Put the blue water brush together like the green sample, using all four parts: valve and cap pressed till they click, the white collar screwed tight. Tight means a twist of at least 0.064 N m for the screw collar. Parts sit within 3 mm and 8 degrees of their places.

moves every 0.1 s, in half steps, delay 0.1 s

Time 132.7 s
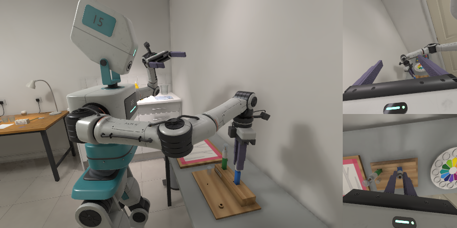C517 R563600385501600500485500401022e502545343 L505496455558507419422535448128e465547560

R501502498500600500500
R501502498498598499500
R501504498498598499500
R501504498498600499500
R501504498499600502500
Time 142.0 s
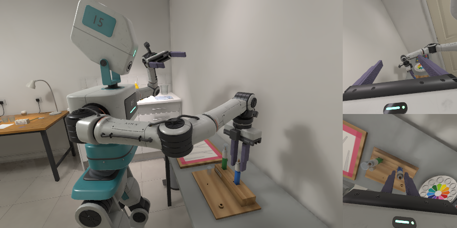C517 R563601385501600500556500417032e502545343 L505496455558507419422535448128e465547560

R500498500500396500500
R500498500500396500500
R500500500500396500500
R500502500499396502500
R500500500499396502500
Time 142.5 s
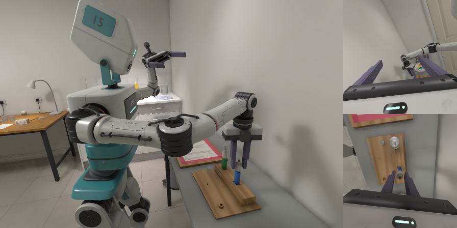C517 R563601385501600500600499503032e501545343 L505496455558507419422535448128e465547560

R500500500500394500500
R500500500500394500500
R500500500500396500500
R499500502500396500500
R498500499499396502500
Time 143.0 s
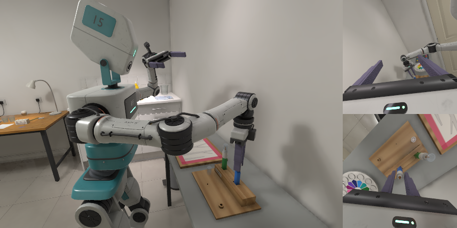C517 R563601385500600500551500586032e502544343 L505496455558507419422535448128e465547560

R500500500499396502500
R500500500500404500485
R500500500500438500500
R500500500500476500500
R500500500500494500500
